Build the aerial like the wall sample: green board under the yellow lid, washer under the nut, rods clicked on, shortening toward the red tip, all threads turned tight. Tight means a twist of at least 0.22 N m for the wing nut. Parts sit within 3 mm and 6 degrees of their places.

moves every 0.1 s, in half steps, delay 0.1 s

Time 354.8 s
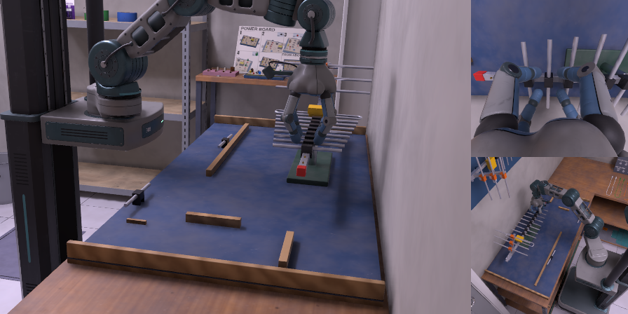C516 R543565537500600500583500556048t500466657i533500657m500533657r467500657e476492563

R442468576
R431480592502502500500
R429492602502504502500
R430508604
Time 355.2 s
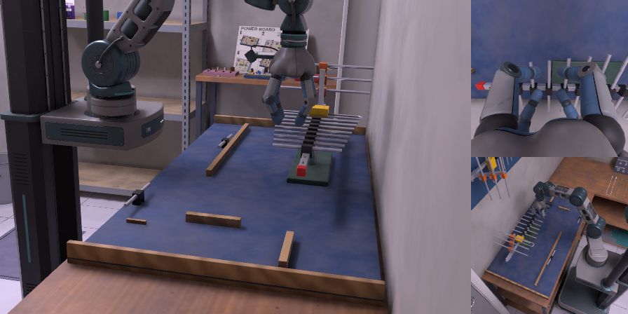C516 R532558552501600499584499555049t500466657i534500657m500534657r466500657e462482570

R434520607502502502500
R438530608
R442536607502502500500
R446542607502502500500
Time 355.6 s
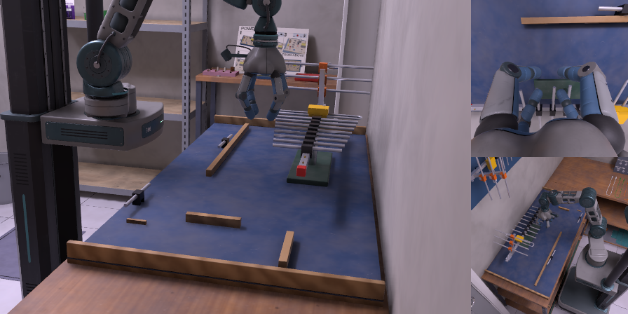C516 R516563577501600499585500553049t500466657i534500657m500534657r466500657e446474580

R448546606502502502500
R450548606502502502500e486502528
R450550606502502500500e490508531
R450548606502502500500e498504532
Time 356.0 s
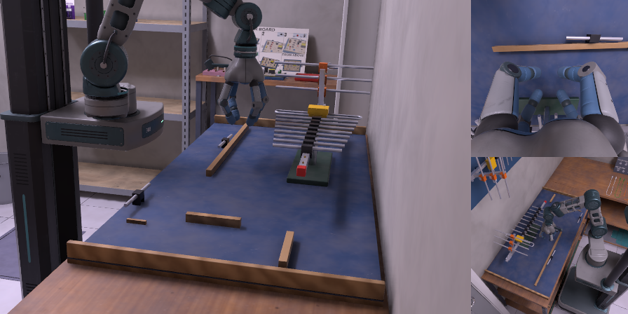C516 R507572597500600499586500552049t500466657i534500657m500534657r466500657e443473585

R453548603
R461544594
R464538578
R475528554
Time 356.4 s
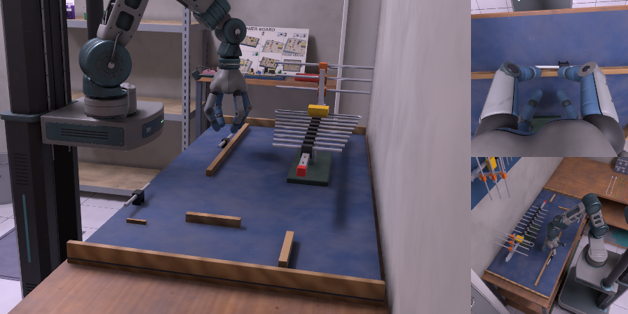C516 R496583621500600499586500551049t500466657i534500657m500534657r466500657e445474594

R485520532502500500500
R495510513
hold
hold
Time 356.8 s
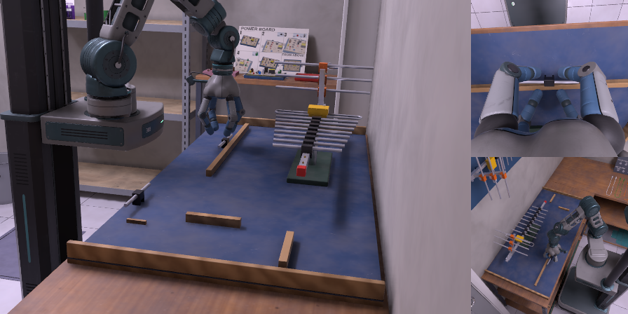C516 R493586627500600500586500551049t500466657i534500657m500534657r466500657e447475596

hold
R498506500500502500500
R498512500
R498518498
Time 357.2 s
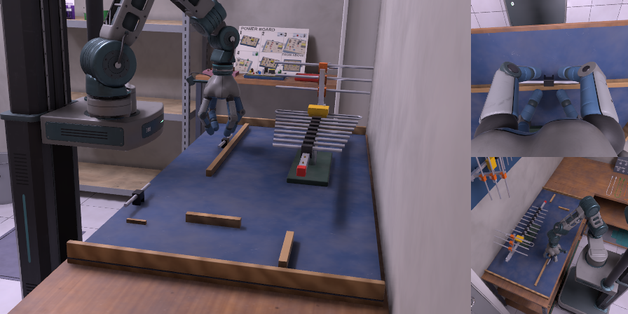C516 R493587627500600500587500550049t500466657i534500657m500534657r466500657e447475597

R500522498
R500518500
R500512500
R502506500t500503499i495500498m500495498r505500498
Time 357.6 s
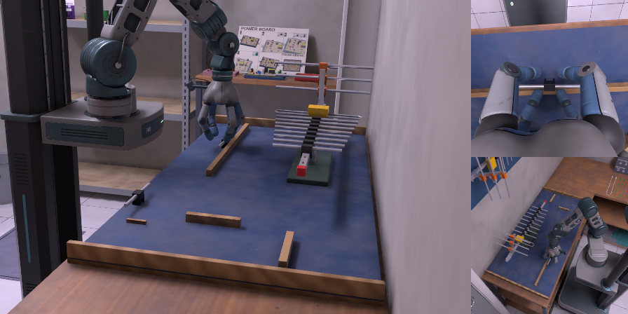C516 R493591626500600500587500550049t500466657i534500657m500534657r466500657e449476598

R504502499t500505500i495500500m500495500r505500500
R506498499
R504498499i497500501m500497501r503500501
Rt500503499i496500499m500496499r504500499
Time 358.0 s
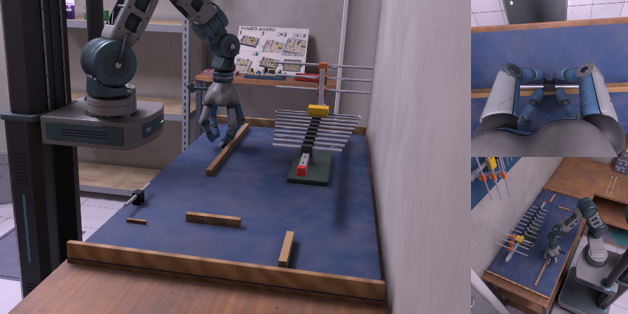C516 R494591626500600500587500550040t500471657i529500657m500529657r471500657e450477598

Rt500500501i500500501m500499500r501500500
Rt500502499i496500498m500496498r504500498
Rt500505498i492500497m500491497r509500497
Rt500507497i489500496m500489496r511500496
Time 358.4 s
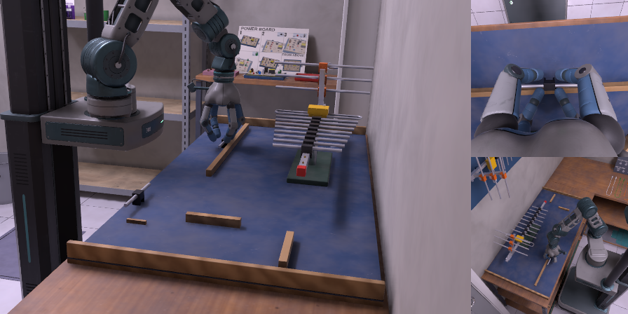C516 R494591626500600500587500550036t500473657i526500657m500527657r473500657e450477598

Rt500504499i494500498m500492497r508500497
R500502500t500499500i501500500m500497498r503500498
Rt500501500i500500501m500496499r504500499
Rt500502500i498500500m500495499r505500499
Rt500503499i496500498m500494498r506500498
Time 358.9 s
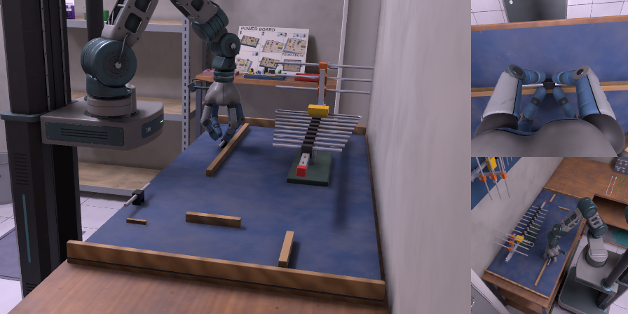C516 R494591626500600500587500550025t500478655i520500655m500522655r478500655e449477598

Rt500503499i495500498m500493497r508500497
Rm500493498
Rt500502500r507500498
Rt500494503i510500504m500506503r495500503
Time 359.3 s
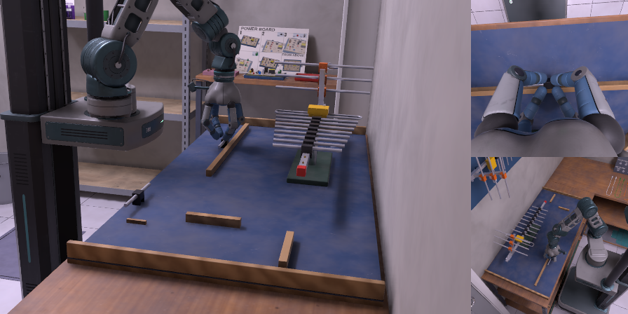C516 R494591626501600500587500550020t500481654i515500653m500520654r479500655e449477598

Ri511500505m500507504r494500504
Ri509500504m500509504r493500504
Rm500509504r493500504
R498506500r492500503
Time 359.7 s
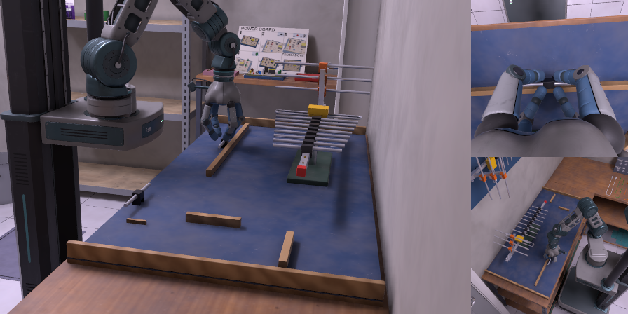C516 R494591626501600500587500550032t500475657i525500657m500526658r479500656e449476598

R492506500m500500499r491500504
R485504501m500497499r491500504
R477504502m500497499r492500503
R473506505r495500502
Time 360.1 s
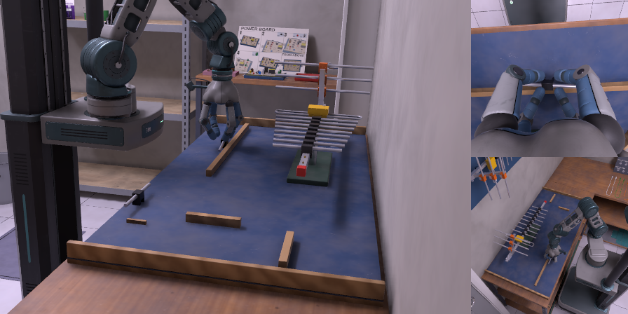C516 R492590626501600500587499550033t500475657i525500657m500527658r471500659e448476597

R475506505
R479510504m500498499r501500500
R487510504r503500500
Rr505500499
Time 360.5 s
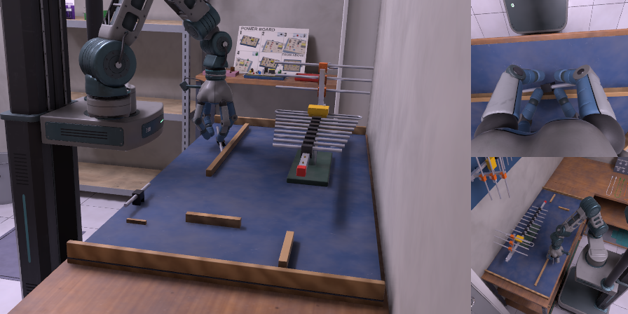C516 R488590627501600499587500549032t500475657i525500657m500526658r468500659e445475597

Rr506500499
Rr507500499
Rm500497499r508500499
Rr509500498
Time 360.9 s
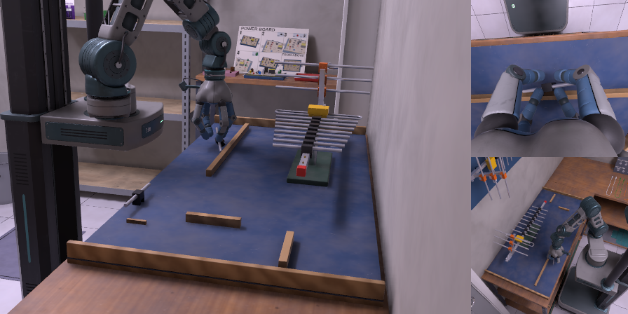C516 R488590627501600499587500549032t500475657i525500657m500526658r470500659e445475597

Rr509500498
Rr509500498
hold
Rm500497499r509500498
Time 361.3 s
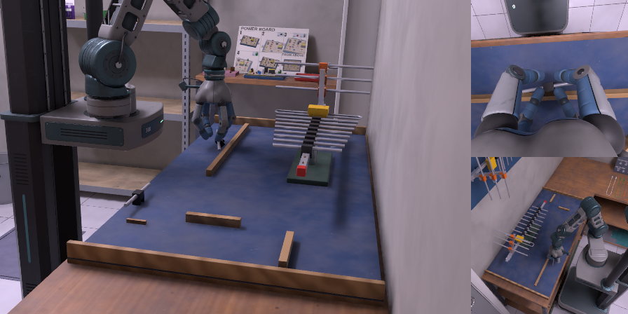C516 R487590626501600498587500549032t500475657i525500657m500526658r472500658e445475597

Rm500496499r509500498
Rr510500498
hold
Rm500499500r503500500
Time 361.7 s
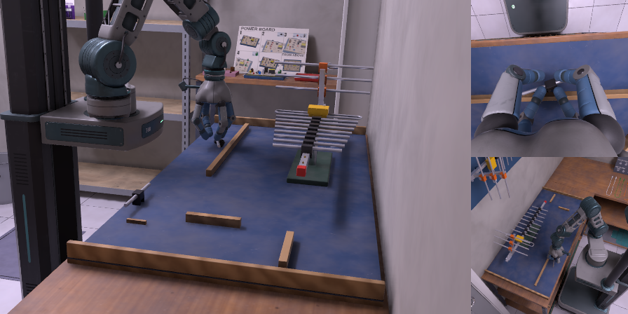C516 R488591627500600499587500550029t500475657i525500657m500523657r481500656e446475598

Rm500501500r496500501
Rm500502500r494500501
hold
R500492500
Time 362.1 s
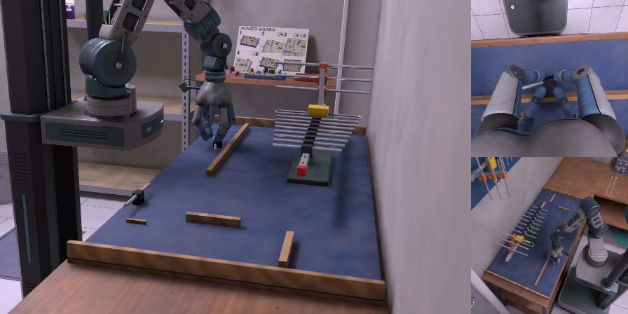C516 R488591627500600500587500550030t500475657i525500657m500524657r477500657e446475598

R500484500500498498500t500495500i505500500m500505500r494500500
R498482500501490496500t500491500i508500500m500509500r491500500
R495484497501478496500t500493500
R493484496499466494500
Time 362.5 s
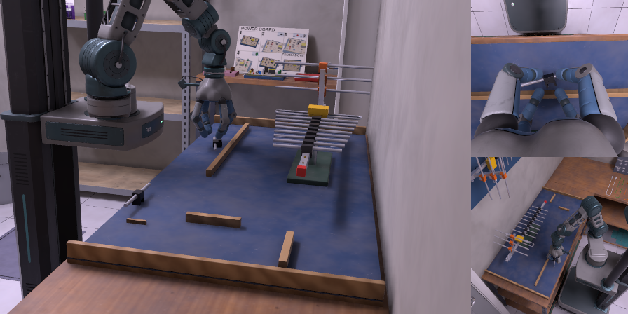C516 R487588627502600501582498557045t500468657i531500657m500532657r469500657e443474596

R490484498497458493500i502500500
R492490500499466496500
R496500499498478498500
R498504500500490500500
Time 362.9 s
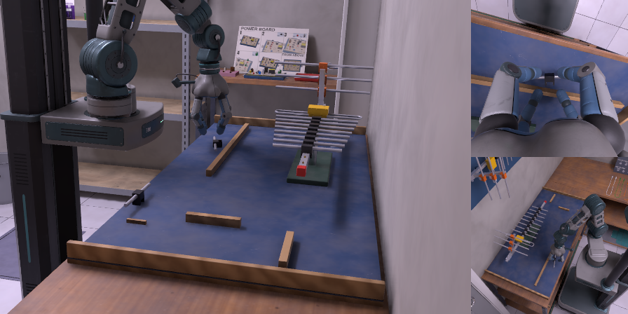C516 R486586627506600501566496575048t500467657i533500657m500534657r467500657e440472594

hold
hold
hold
R502512500
R502524500498502500500
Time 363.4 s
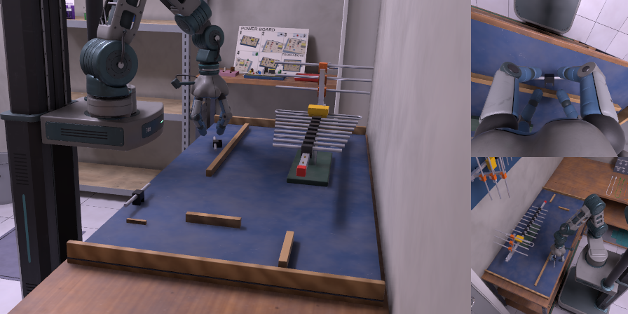C516 R486586627505600501565496575048t500467657i533500657m500534657r467500657e441472594

R500534500e515514519
R500540500e516516520
R498534500
R502522500t500503500i497500500m500497500r503500500
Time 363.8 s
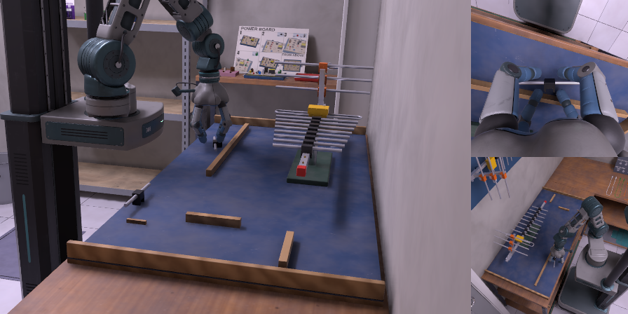C516 R486593627505600500566497575048t500467657i533500657m500534657r467500657e443475598

R502510500t500503499i495500498m500496499r505500498
R504502501t500504500i496500500m500497500r504500500
Rt500504500i496500500m500497500r504500500
R504500501m500497501r502500501
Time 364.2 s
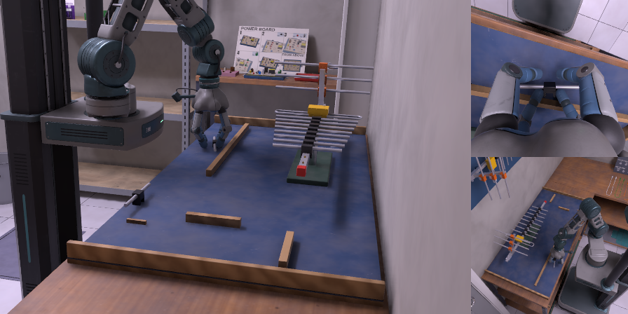C516 R486596627506600500566496575041t500471657i529500657m500531657r471500657e446476599

R504500501t500499500i499500500m500500501r501500500
Rt500502499i495500498m500496498r505500498
Rt500505498i491500496m500491496r509500496
Rt500504498i494500497m500494497r507500497
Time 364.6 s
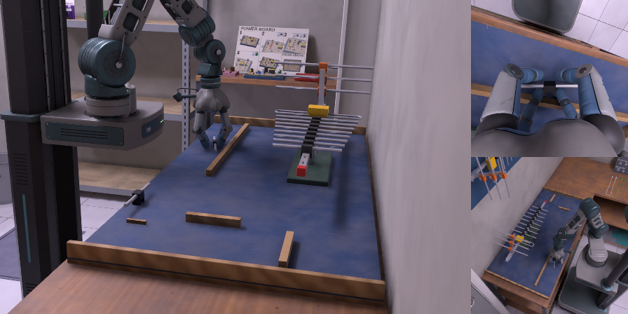C516 R487596627506600500566496575039t500472657i527500657m500529657r472500657e446476599

Rt500503499i494500498m500492497r508500497
Rt500502499m500491497r509500497
Ri497500499
hold
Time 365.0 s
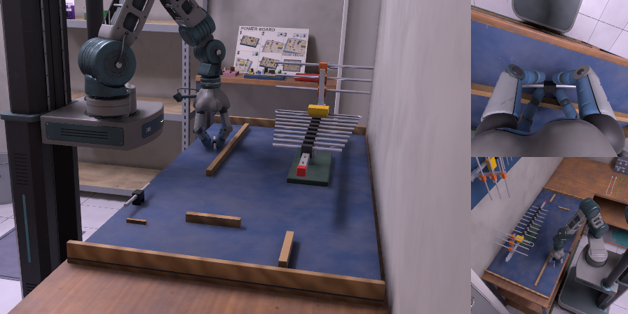C516 R487596627506600500566496575032t500478654i519500653m500528656r474500656e446476599

hold
Rr508500496
hold
hold
Rm500491496r508500497
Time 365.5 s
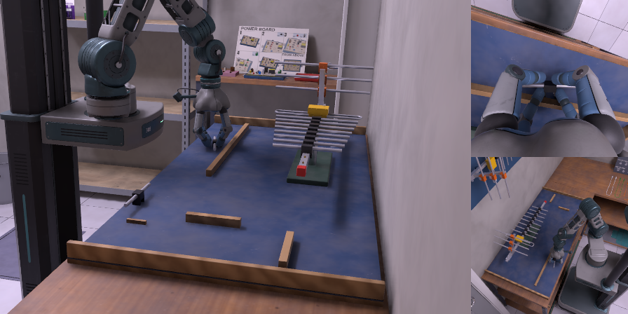C516 R487596627506600500566496575032t500478654i518500653m500528657r474500656e446476599

hold
hold
hold
hold
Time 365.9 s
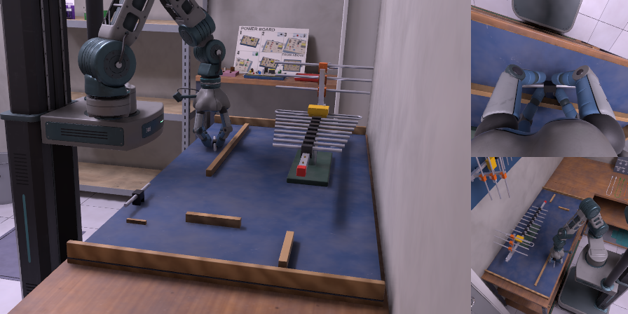C516 R487596627506600500566496575031t500478654i518500653m500528656r474500656e446476599

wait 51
R500490500
R500478498500502502500
R500472490500510502500
R502472480500520502500
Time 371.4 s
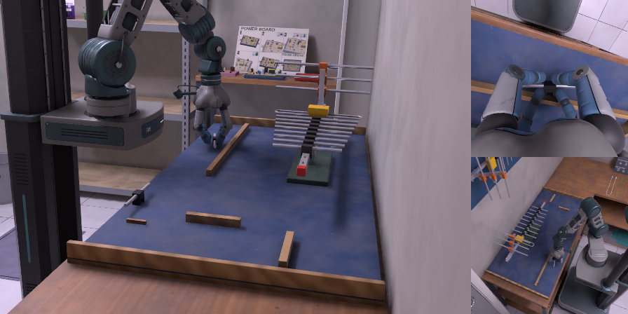C516 R487593627505600500567497574031t500478654i518500653m500528656r474500656e445475598

R502468460502538502500
R504464442502554502500
R507462426502564502500
R508466422500564502500
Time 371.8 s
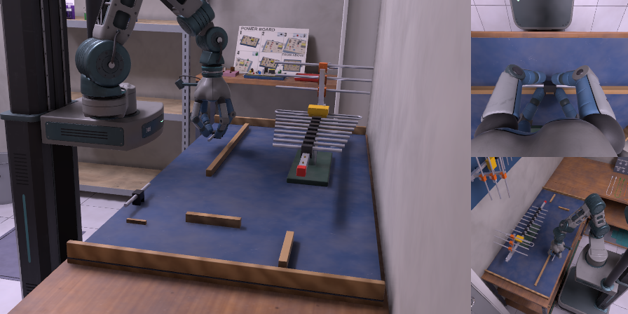C516 R488585615503600499590497544031t500478654i518500653m500528656r474500656e437472590

R504480448500540502500
R502494480500514500500
hold
hold
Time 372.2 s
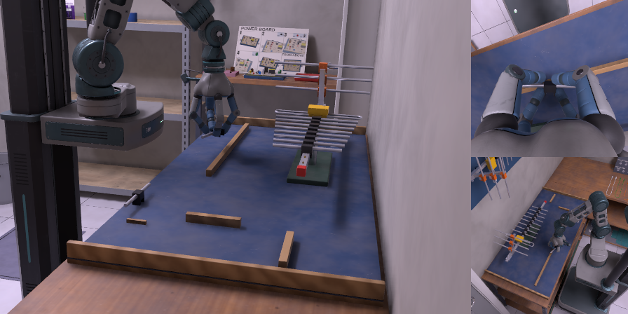C516 R488582608503600499596498527031t500478654i518500653m500528656r474500656e435471587

hold
hold
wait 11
R503500495500504500500
R507500485500508500500
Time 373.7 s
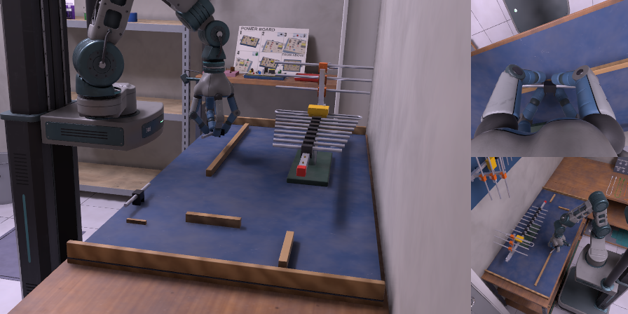C516 R488582608503600499596498527031t500478654i518500653m500528656r474500656e435471587

R512500472500512500500
R516500460500518500500
R520500453500522500500e515498487
R523500445500526500500e517496485
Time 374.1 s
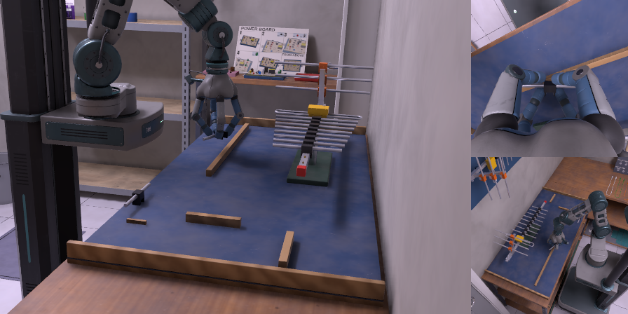C516 R492582600502600499599498514031t500478654i518500653m500528656r474500656e437471585

R524500440500530500500e517498485
R519500435500534500500
R515502434498534500500e518496489
R513502433498536502500e520492492
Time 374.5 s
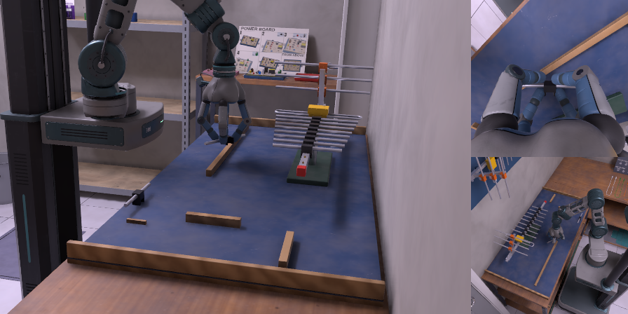C516 R496582588502600499600498493031t500478654i518500653m500528656r474500656e439471583

R511502437500538500500e518494493
R504500440500536500500e513494495
R499500445498536500500e513496498
R498502451498534502500e512498502
